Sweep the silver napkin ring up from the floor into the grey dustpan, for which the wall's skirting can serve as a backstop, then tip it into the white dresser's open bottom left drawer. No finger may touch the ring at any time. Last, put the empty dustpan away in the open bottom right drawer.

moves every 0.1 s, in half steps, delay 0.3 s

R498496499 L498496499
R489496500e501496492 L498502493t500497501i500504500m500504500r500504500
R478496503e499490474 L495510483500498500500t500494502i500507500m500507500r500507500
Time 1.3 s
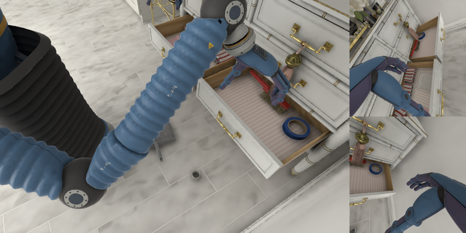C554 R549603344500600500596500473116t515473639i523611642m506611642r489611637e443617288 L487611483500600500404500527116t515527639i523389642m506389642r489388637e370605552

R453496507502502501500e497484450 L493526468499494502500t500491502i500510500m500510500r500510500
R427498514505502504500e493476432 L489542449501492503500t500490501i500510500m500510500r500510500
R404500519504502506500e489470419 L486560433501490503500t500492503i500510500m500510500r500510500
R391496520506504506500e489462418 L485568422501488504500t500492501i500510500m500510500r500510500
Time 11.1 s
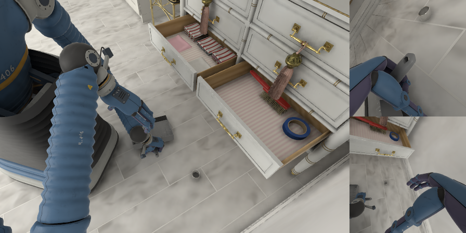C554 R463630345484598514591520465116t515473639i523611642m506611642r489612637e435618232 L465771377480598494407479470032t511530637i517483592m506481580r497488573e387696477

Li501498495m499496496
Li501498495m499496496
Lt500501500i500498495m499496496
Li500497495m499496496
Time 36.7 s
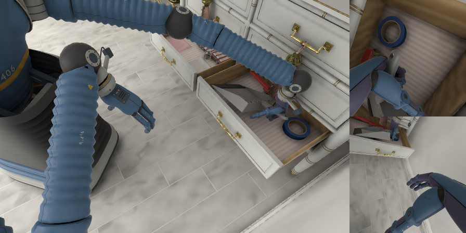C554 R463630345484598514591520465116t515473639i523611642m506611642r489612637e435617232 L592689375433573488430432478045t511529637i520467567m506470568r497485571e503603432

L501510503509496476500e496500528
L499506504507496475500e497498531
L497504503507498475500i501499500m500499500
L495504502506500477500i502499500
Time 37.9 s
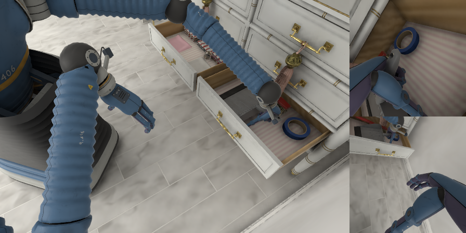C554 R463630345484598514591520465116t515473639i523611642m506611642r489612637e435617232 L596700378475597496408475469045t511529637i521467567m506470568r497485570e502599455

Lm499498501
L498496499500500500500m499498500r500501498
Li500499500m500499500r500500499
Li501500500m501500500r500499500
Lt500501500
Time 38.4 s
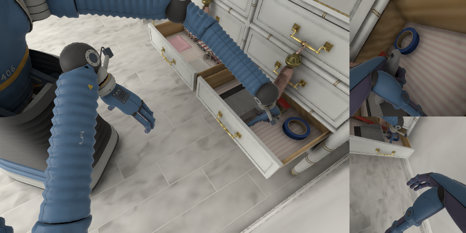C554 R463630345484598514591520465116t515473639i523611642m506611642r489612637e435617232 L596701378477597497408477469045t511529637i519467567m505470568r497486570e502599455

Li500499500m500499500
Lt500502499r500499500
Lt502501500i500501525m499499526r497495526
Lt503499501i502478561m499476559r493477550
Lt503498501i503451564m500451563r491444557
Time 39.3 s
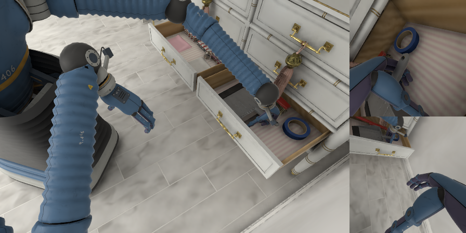C554 R463630345484598514591520465116t515473639i523611642m506611642r489612637e435617232 L596701378477597497408477469079t514529638i522433636m505436635r488442632e502600455

Li501481500m500477500r498501500
L498494499i501489500m500484500r498502501
L498492499i500494500r499496501
L499490502i500498500r500493501
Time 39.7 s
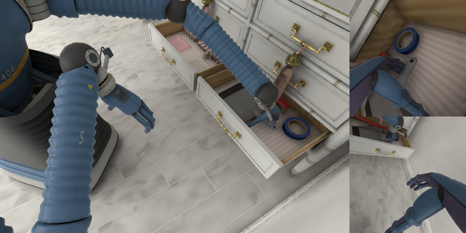C554 R463630345484598514591520465116t515473639i523611642m506611642r489612637e435617232 L596701378477597497408477469109t515528638i522401642m506406642r492392636e502600455

Lm500499500r500495500e502500488
L498492499m500499500
L498490499
L500482500
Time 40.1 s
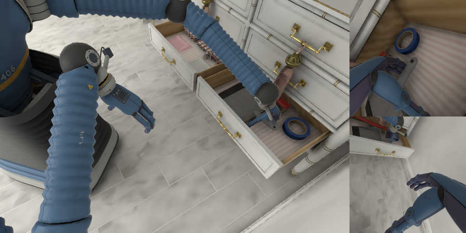C554 R463630345484598514591520465116t515473639i523611642m506611642r489612637e435617232 L596700378477597497408477469116t515527638i523389642m506390642r490390638e502599455

L504472501
L508456501
L510440501
L507424498e503472499
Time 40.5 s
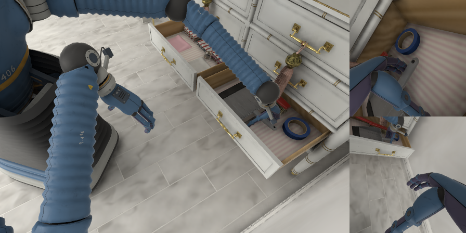C554 R463630345484598514591520465116t515473639i523611642m506611642r489612637e435617232 L596699378477597497408477469116t515527638i523389642m506389642r490389637e503598455

L499412496e503464503
L489398490e503458510
L479396488e502456513
L468392482e501454515
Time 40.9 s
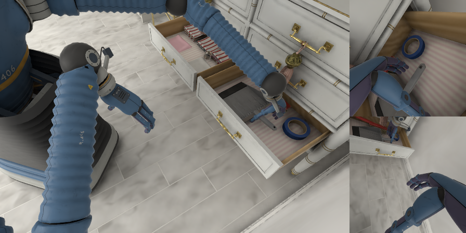C554 R463630345484598514591520465116t515473639i523611642m506611642r489612637e435617232 L598686378477597497408477469116t515527638i523389642m506389642r490389637e503593457

L459392477e499454515
L446402468e499460510
L433412461e497466508
L424420458e499468504
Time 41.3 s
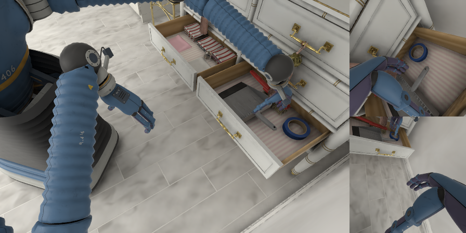C554 R463630345484598514591520465116t515473639i523611642m506611642r489612637e435617232 L594668376478597497408478469116t515527638i523389642m506389642r490389637e503582462

L421428455e501472498
L421436455e502476494
L426440458e501478492
L439450468
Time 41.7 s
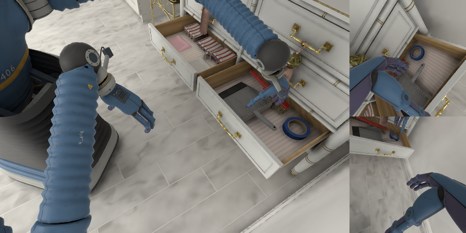C554 R463630345484598514591520465116t515473639i523611642m506611642r489612637e435617232 L581650368478597497408478469116t515527638i523389642m506389642r490389637e502572466

L459462477
L477486487
hold
hold
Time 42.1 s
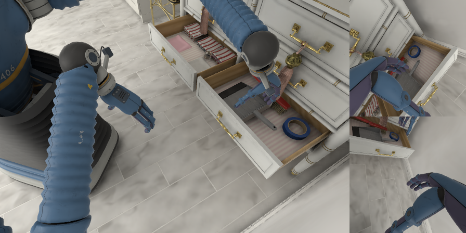C554 R463630345484598514592520465116t515473639i523611642m506611642r489612637e435617232 L566637360478598497408478469116t515527638i523389642m506389642r490389637e502566467

hold
hold
hold
hold
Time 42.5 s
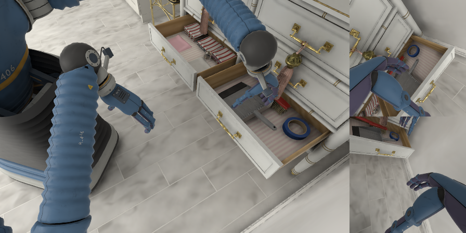C554 R463630345484598514591520465116t515473639i523611642m506611642r489612637e435617232 L564636359477597497408477469116t515527638i523389642m506389642r490389637e502565466

hold
hold
hold
hold
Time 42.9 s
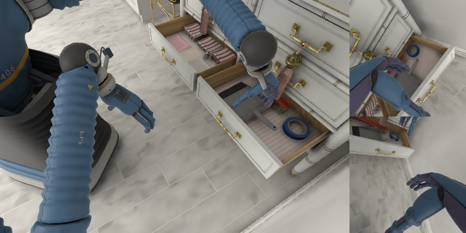C554 R463630345484598514591520465116t515473639i523611642m506611642r489612637e435617232 L564636359477597497408477469116t515527638i523389642m506389642r490389637e502565466

hold
hold
hold
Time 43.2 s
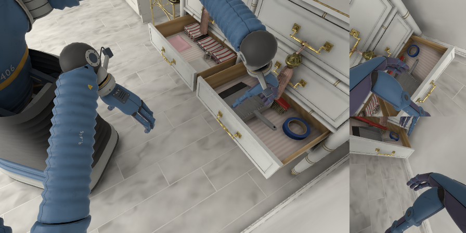C554 R463630345484598514591520465116t515473639i523611642m506611642r489612637e435617232 L564636359477597497408477469116t515527638i523389642m506389642r490389637e502565466

hold
hold
hold
hold
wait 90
done
